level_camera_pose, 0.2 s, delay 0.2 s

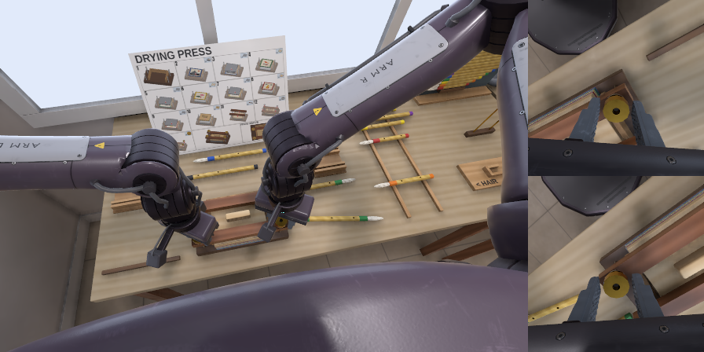R 41 575 221, 0 100 0, -94 0 34, 37. L -151 577 183, 0 100 1, -92 0 39, 37. Base. Head -12 59. Camera 1456, 0 86 51, 100 0 0
R510644305500600500406500534037 L462644296500600501408500539037 B500500500 E500500

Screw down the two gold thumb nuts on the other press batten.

R510644305500600500400500506018 L462644296500600500401500512018 E501499
